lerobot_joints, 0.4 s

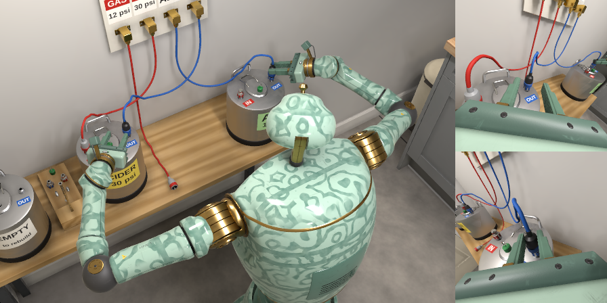R joints 48 64 -33 103 -87 37 -42, 620 -282 263, 70 65 -30, 68 -74 -2, 24. L joints 32 83 -22 112 -58 22 -53, 573 334 302, 77 -59 -23, -62 -79 -2, 44. Torso joints 235. Base. Camera -499 566 1591, 52 -31 -79, -50 -86 1
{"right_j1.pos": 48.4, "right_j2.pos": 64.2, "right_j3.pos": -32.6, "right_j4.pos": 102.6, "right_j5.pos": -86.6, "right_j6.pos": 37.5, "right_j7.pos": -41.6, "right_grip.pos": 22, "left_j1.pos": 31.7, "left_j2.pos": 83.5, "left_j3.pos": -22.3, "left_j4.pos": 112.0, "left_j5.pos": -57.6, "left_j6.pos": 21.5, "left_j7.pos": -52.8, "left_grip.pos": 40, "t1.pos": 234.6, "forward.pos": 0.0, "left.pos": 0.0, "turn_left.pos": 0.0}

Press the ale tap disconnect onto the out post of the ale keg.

{"right_j1.pos": 49.2, "right_j2.pos": 63.4, "right_j3.pos": -35.0, "right_j4.pos": 100.9, "right_j5.pos": -88.7, "right_j6.pos": 39.2, "right_j7.pos": -41.6, "right_grip.pos": 13, "left_j1.pos": 33.4, "left_j2.pos": 82.8, "left_j3.pos": -23.5, "left_j4.pos": 111.8, "left_j5.pos": -59.8, "left_j6.pos": 22.1, "left_j7.pos": -51.2, "left_grip.pos": 40, "t1.pos": 234.3, "forward.pos": 0.0, "left.pos": 0.1, "turn_left.pos": 0.0}
